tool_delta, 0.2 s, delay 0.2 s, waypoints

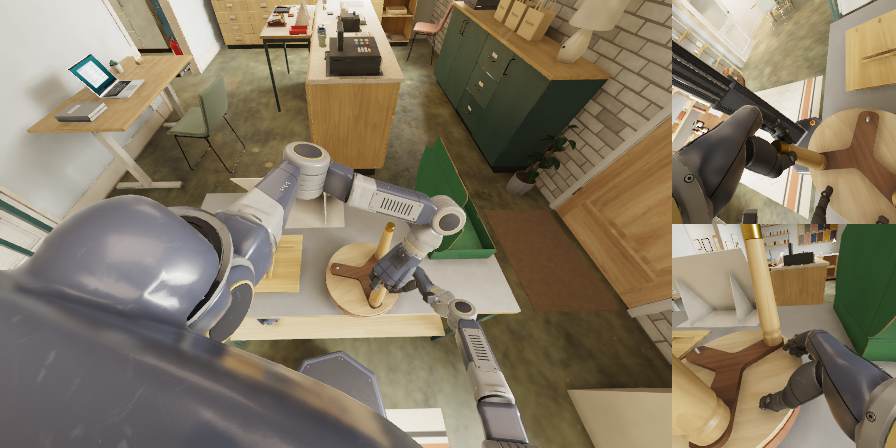R 199 753 302, -68 70 22, 16 -16 97, 85, tips 22 -2 125, 21 98 126, 4 98 125, -8 99 121, -28 99 105. L 120 577 229, 0 100 0, 80 0 60, 14, tips 19 -32 124, 23 -57 123, 7 -65 125, -10 -43 56, -22 -42 51. Base. Head 32 54. Camera 830, -1 82 58, 100 1 0

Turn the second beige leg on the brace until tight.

R495496506501500501501t493498500i500499500m500500500r496499501l500500500 L497500500500500538486t489483493i500501500m499512495r500500500l501500500 B500500500 E500500
